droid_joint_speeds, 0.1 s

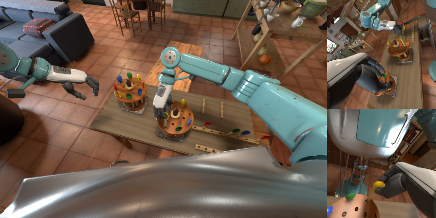R joints 63 20 -72 88 104 -95 -63, 324 -50 348, -18 -16 -97, -70 71 1, 6, tips 15 36 125, 22 56 126, 4 58 125. L joints 44 60 -34 112 91 -76 -28, 408 249 425, 0 0 -100, -39 92 0, 28, tips 15 -25 125, 22 -68 126, 4 -68 125. Torso joints 520. Base. Camera 87 -8 782, 52 -7 -85, -13 -99 0

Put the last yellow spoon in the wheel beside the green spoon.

[-0.03, 0.01, -0.01, -0.02, -0.03, 0.01, -0.05, 1.00, 0.000, 0.000, 0.000, 0.000, 0.000, 0.000, 0.000, 0.000, 0.000, 0.00, 0.00, 0.00, -0.01, 0.00, 0.00, -0.01, 0.71, 0.000, 0.000, 0.000, 0.000, 0.000, 0.000, 0.000, 0.000, 0.000, 0.000, 0.000, 0.000, 0.00]
